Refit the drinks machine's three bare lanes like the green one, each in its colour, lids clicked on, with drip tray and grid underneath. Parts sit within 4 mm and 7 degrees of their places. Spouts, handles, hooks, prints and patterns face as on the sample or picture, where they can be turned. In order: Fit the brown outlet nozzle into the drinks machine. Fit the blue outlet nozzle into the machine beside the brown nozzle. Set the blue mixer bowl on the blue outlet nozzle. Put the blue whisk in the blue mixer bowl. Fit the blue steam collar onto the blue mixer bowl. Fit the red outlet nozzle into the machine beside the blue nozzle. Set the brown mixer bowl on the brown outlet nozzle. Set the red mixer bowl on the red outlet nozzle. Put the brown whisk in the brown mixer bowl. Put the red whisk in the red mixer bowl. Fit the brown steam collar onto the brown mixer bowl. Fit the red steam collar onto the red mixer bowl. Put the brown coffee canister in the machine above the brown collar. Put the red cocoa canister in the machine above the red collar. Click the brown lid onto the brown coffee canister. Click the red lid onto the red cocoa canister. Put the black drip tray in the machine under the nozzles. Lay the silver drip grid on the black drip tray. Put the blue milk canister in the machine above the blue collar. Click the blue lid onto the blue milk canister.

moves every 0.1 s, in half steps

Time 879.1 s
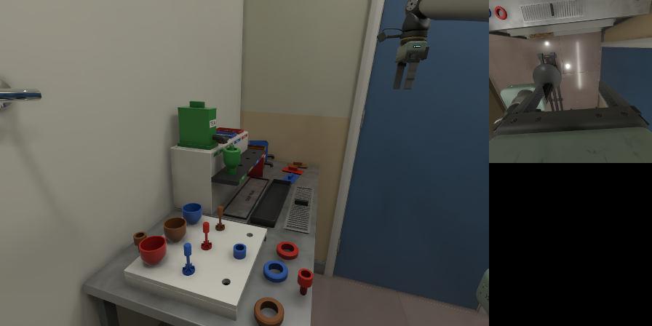C519 R630504448500600500531500595110e657475367

hold
B505500500
B518500500
B534500500
B546500500
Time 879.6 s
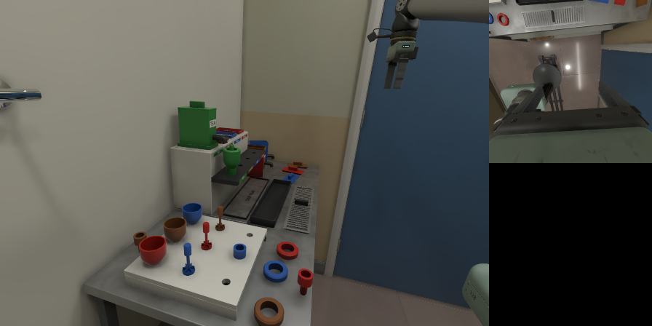C519 R623504450500600500531500595110e650475369

B551500499
B549500499
B541500500
B526500500
B510500500
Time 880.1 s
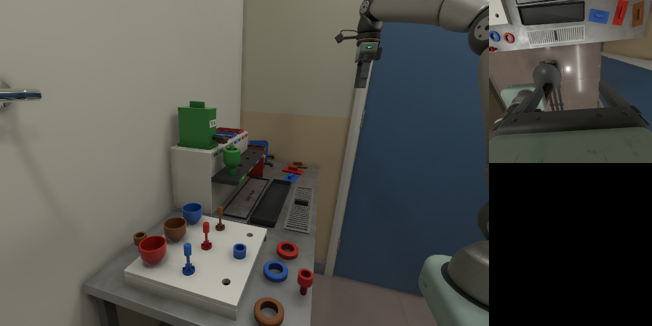C519 R600504458500600500531500595110e628475377

hold
hold
hold
hold
hold
R493508490500500500460
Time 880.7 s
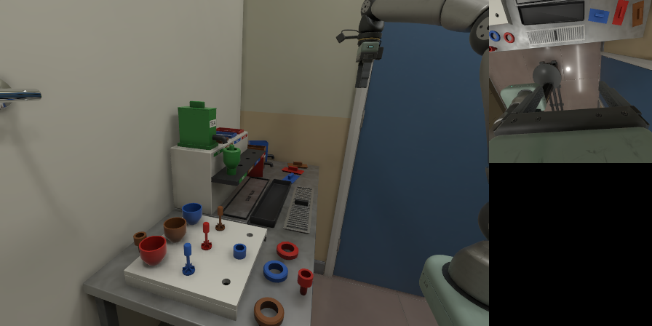C519 R601504457500600500531500595110e628475377

R486520478499498498460
R473536458498498497460
R461552442498498497480
R454562429498496497500
R455564426498496497500
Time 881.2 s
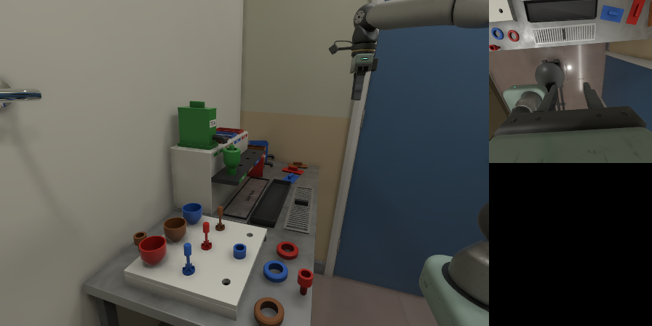C519 R593515445502600498529501596050e630472366

R454566425497494500500
R452566423498494504500
R452566423499496506500
R452566423499496506500
R452566423499494508500
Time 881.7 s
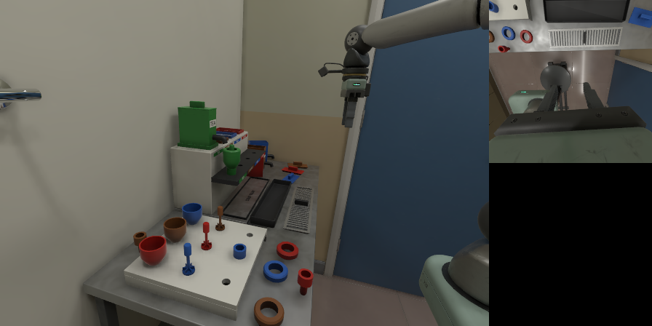C519 R579534424500600497524503597050e634470354

R454566422501494512500
R454566422501494514500
R456566421501494514500
R456566421502494516500
R456564421502494519500
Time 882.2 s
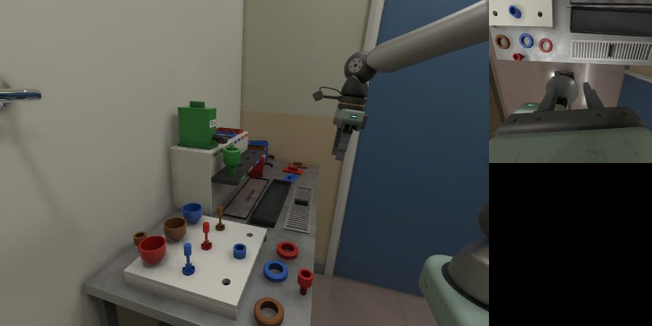C519 R568551404489599498519504598050e639470345

R456564421502494519500
R456564421503494518500
R456564421503492518500
R456562421502492519500
R456562418502492519500
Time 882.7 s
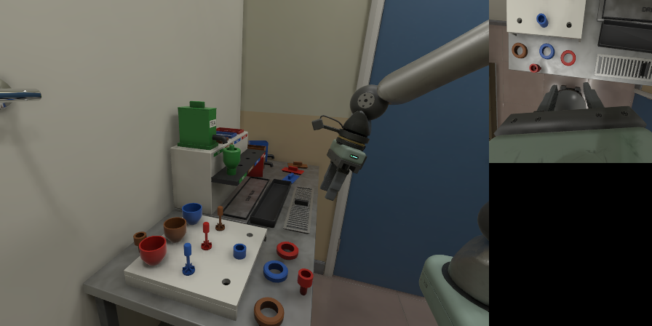C519 R556569382473596499512504599050e641470342

R456562418504492519500
R456564418504492519500
R458562417503492518500
R460558423503492518500
R463552430504492515500
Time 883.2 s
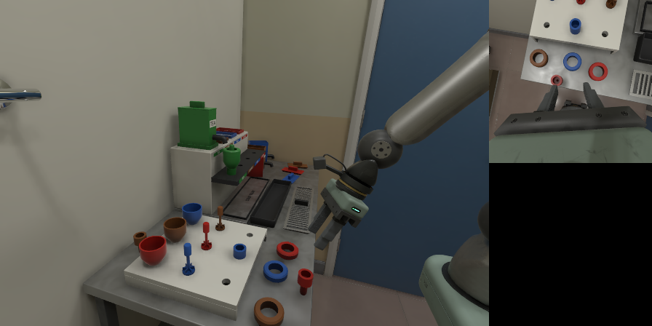C519 R543588358455590500503501600050e632470347

R470540447503492510500
R481524464502494509500
R491510482
hold
hold
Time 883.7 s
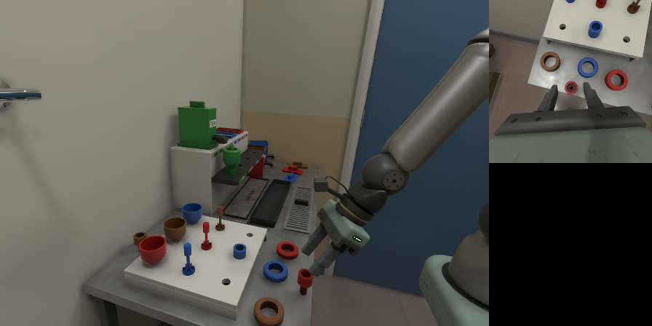C519 R539594350450587500499500600050e624471350

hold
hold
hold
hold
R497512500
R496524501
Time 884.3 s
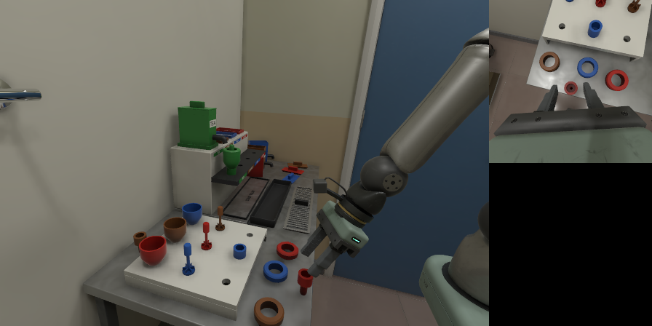C519 R539595350450587500499500600050e623471350

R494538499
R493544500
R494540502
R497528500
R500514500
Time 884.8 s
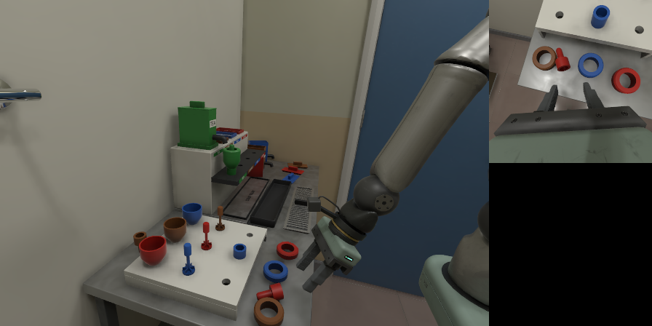C519 R537605350450587500499500600050e611474351

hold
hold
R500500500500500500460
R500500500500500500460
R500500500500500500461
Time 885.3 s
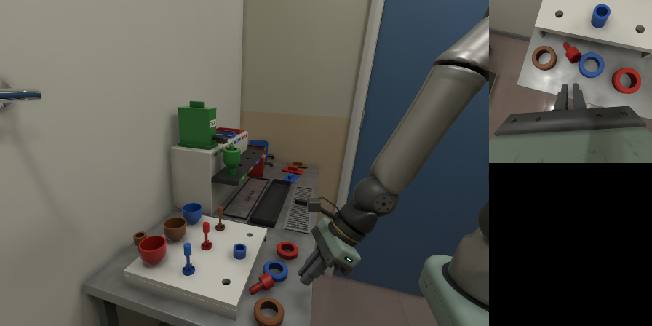C519 R537605350450587500499500600000e610474351

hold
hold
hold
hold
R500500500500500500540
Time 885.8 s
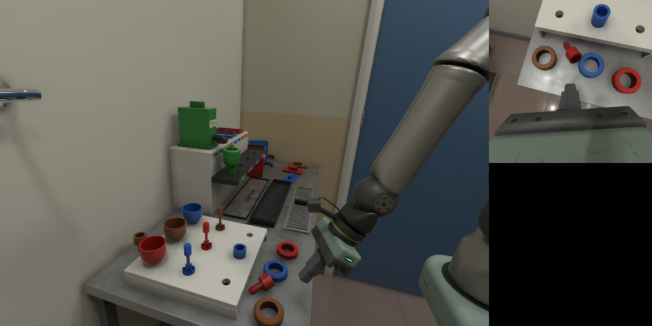C519 R537605350450587500499500600000e610474351

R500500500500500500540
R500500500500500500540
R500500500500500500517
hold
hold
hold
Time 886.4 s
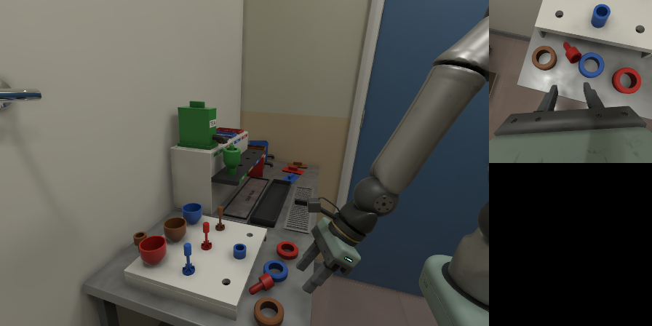C519 R537605350450587500499500600050e610474351

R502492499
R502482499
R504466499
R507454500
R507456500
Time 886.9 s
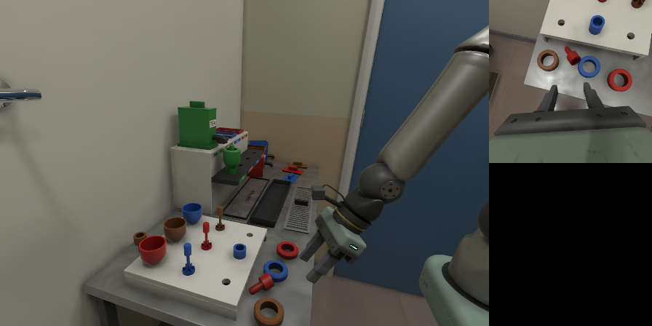C519 R539597350450586500499500600050e619472350

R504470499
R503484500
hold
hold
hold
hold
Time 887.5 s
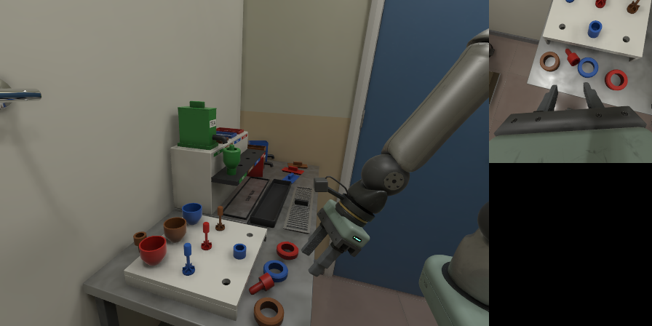C519 R539594350450587500499500600050e624471349

R486500505500502497500
R470498510501504494500
R446496518502506489500
R425490526502510486500
R410484533503510488500
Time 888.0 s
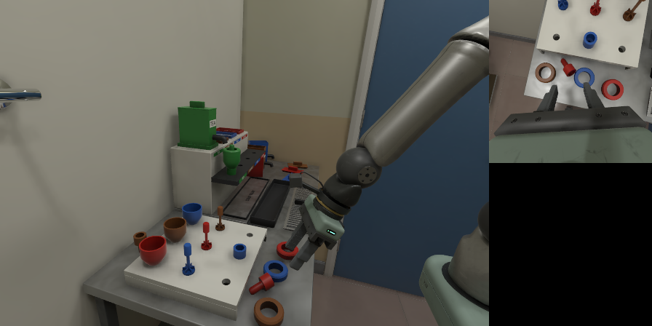C519 R528592354457590503504499600050e615473349

R405478534501508492500
R402472536498506497500
R401466534496504501500
R402464533495504504500
R402466533496504505500
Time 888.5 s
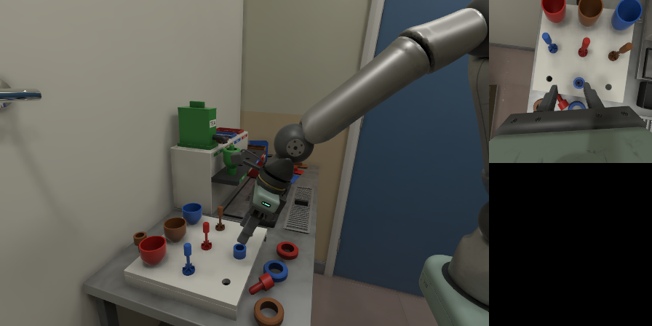C519 R501584363460592504510500600050e598479353

R401472534496502505500e444532529
R398480534496500505500
R395490533499500506500
R394500529499498506500
R396510528500496507500
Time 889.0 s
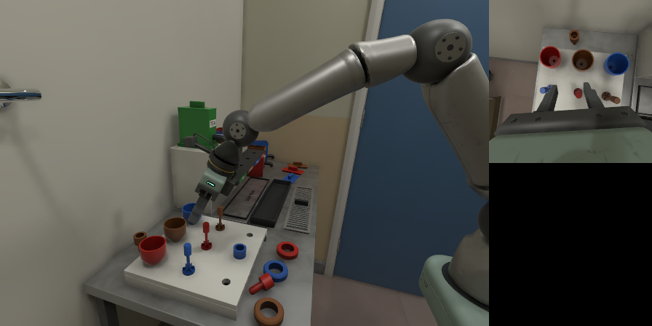C519 R473580372457590502510503599050e580491360

R396520528500494507500
R397532522502492506500
R401540522505492506500
R408542517505492506500
R418542514503492508500
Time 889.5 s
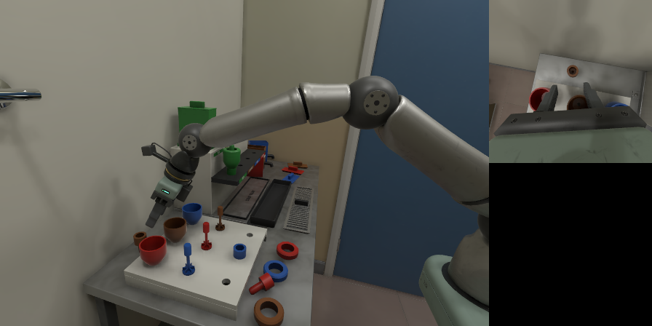C519 R446589378452588500503501600050e560514365

R440534510502492506500
R462518506
R482506503
R496504501501500502500
R500500500
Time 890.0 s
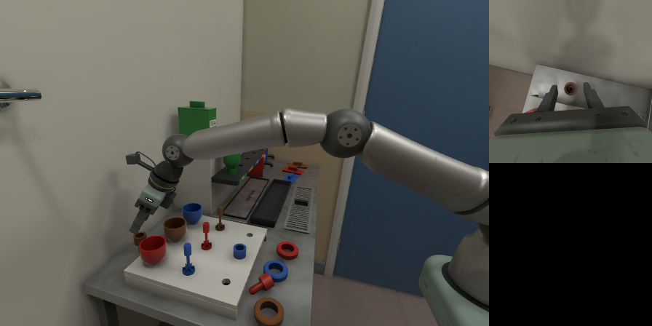C519 R436594380450587500500500600050e554527366

hold
hold
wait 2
R500512500
R497524500
R496538501
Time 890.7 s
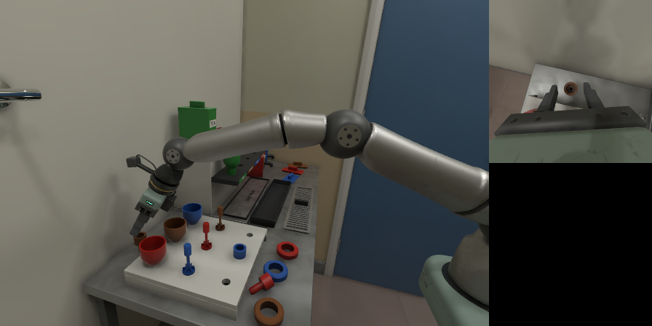C519 R436595380450587500500500600050e553528366

R494542499
R497538500
R497528500
R498514501
hold
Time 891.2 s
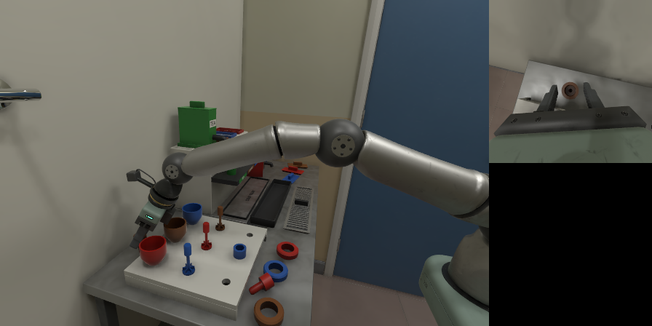C519 R435605380450587500500500600050e551532367

hold
R502500499500500500460
R500500500500500500460
R500500500500500500469
hold
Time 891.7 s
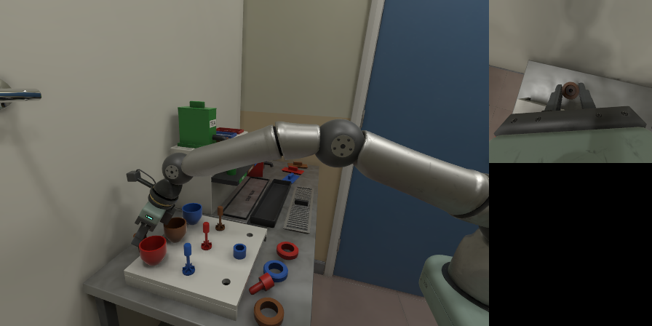C519 R435605380450587500500500600031e551532367

hold
hold
R500486500
R502470503
R515448516500500497500
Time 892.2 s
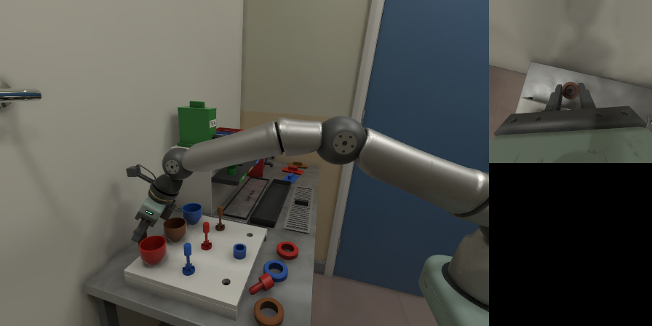C519 R436600381450587500500500600031e552531367

R530434530499502496500
R544426545498504494500
R552428553500504493500
R556428558498504491500
R556426555498502491500
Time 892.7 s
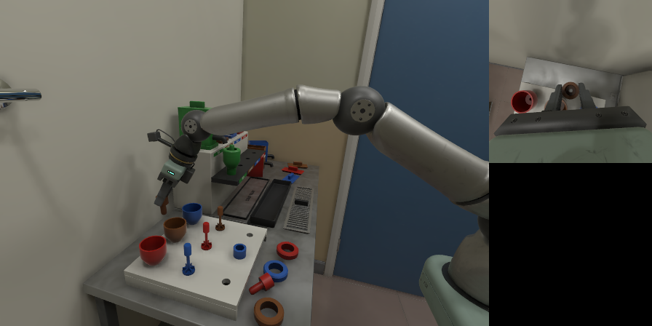C519 R449580394455589501503501600031e561516372

R556426555500502493500
R555426554499504496500
R555426554499504496500
R557426552500504497500
R557424550
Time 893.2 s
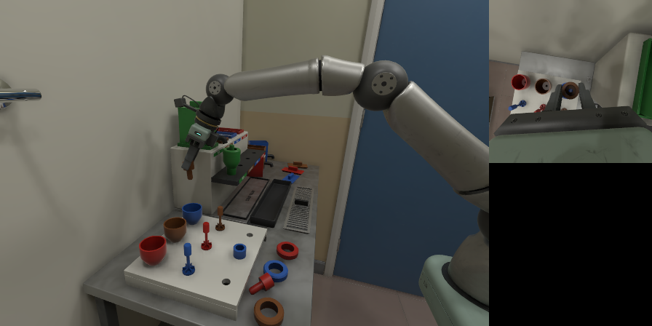C519 R464560409458591502506501600031e573503377

R557422550501504502500
R557424550
R559424548502502503500
R558424547502504506500
R559426548502504506500
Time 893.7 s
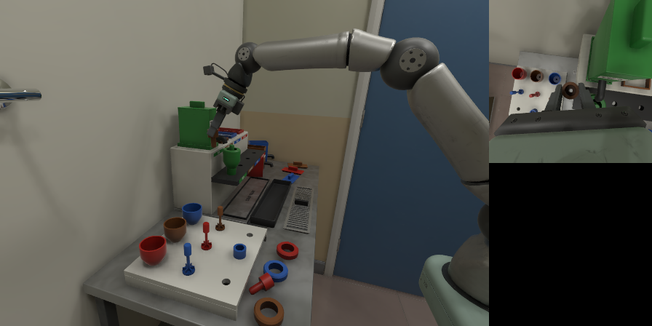C519 R480538422455589505509500600031e586492379

R562436556502502506500
R564452562502500506500
R559482568502498506500
R550516573501496504500
R536554571500496503500
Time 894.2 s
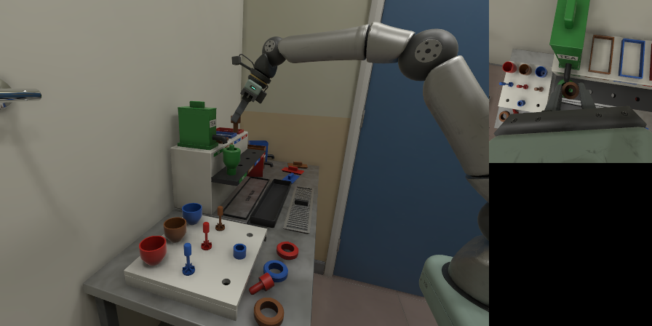C519 R496533440450587505508499600031e598487384

R524578562498494501500
R512592553500494500500
R506594548500494500500
R504588542500494500500
R506582538498494501500
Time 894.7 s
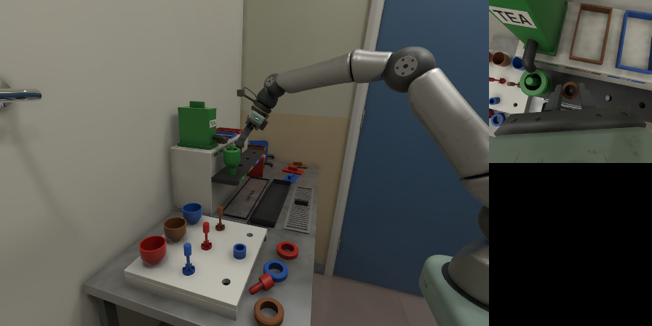C519 R499558454450587501502500600031e597494395

R506560528498496501500
R502536516500498500500
R499514506502498499500
hold
R500500500
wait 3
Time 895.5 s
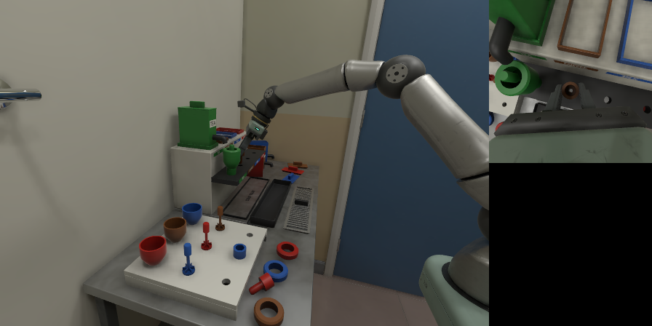C519 R499565457450587500500500600031e596498399

hold
R502502499
R504506499
R504518499
R502530499
R500540500
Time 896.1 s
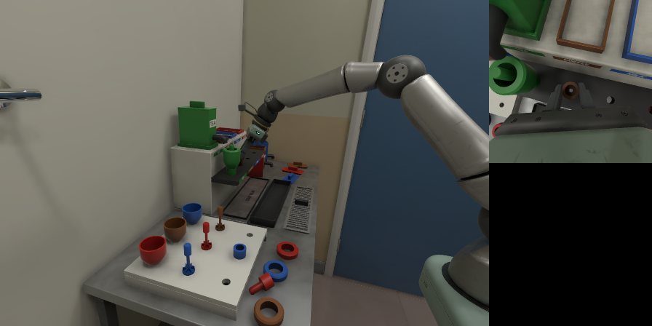C519 R500569457449586501500499600031e597498400

R503546500
R501548502
R503538500
R503526500
hold
R503510500
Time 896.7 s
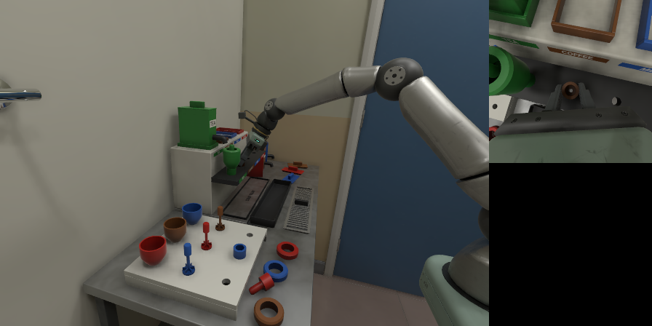C519 R500575457449586501500499600031e596499401

R503504500
hold
R503502500
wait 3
R503502500499500498510
R503502500499500498508
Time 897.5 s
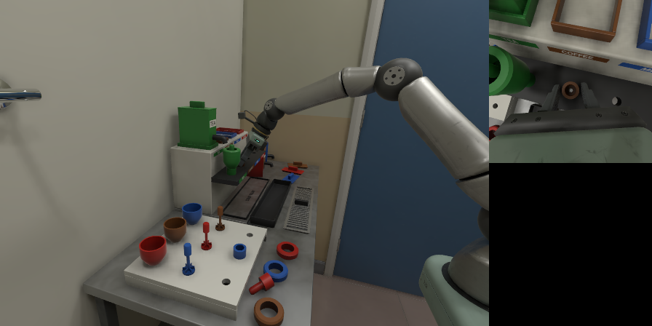C519 R500575457450586500500500600041e596499401

hold
hold
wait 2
R503488500
R509472498
R516456495
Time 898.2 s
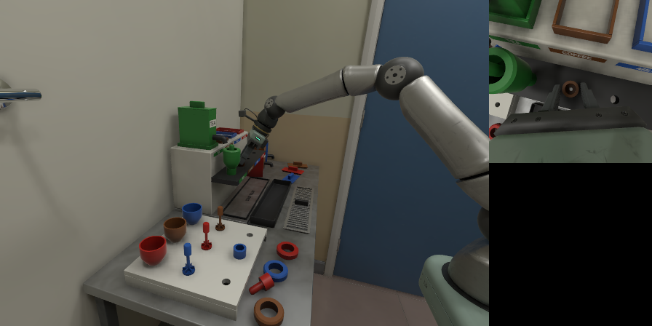C519 R500573457450587500500500600039e597498400

R522450486502498499500
R526470461502496499500
R524496435502494496500
R525514414502492496500
R524520402502492496500
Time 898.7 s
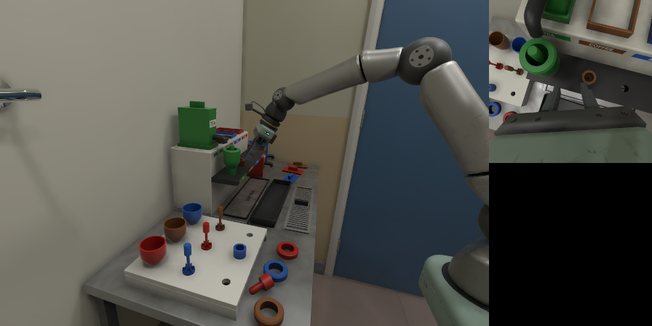C519 R507567443452588499496498600039e604488391

R523524398502494496500
R516528398503494498511
R506532398503496500500
R497534400502500503500
R487536400502502506500
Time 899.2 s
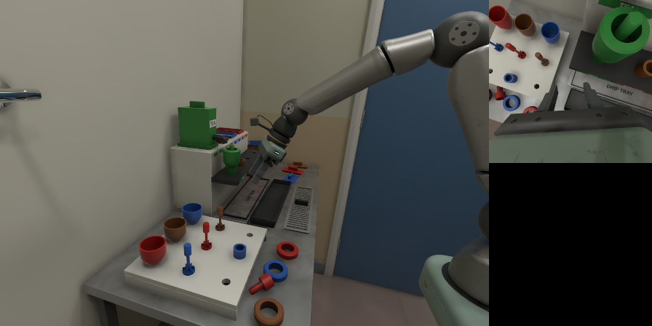C519 R511574418452588500492496600050e608480377

R481536402502502509500
R478536401499504506500
R478534401498506501500
R481536402498504497500
R484536402496504491500
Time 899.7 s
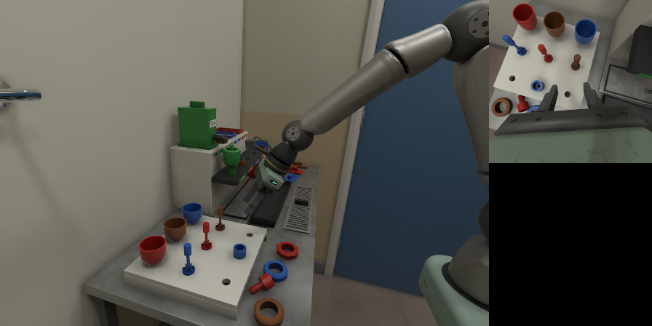C519 R505585388449586502496495600050e604479368

R489532406495506484500
R491526412496504481500
R495518436495502484500
R498512461496502488500
R500506483
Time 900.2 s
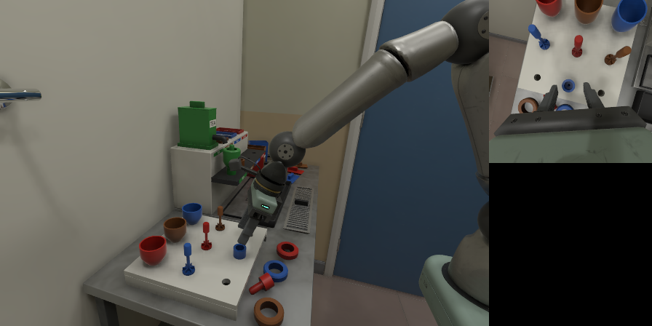C519 R503591368462592500499500600050e596481357

hold
hold
hold
hold
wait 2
R498510501
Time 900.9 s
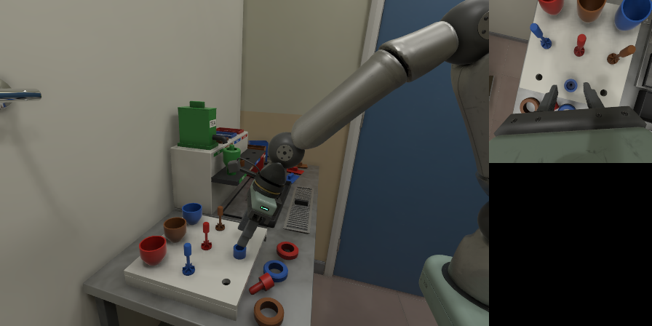C519 R503592368462593500499500600050e595481357

R496522501
R494538499
R494544499
R496540501
R496528501
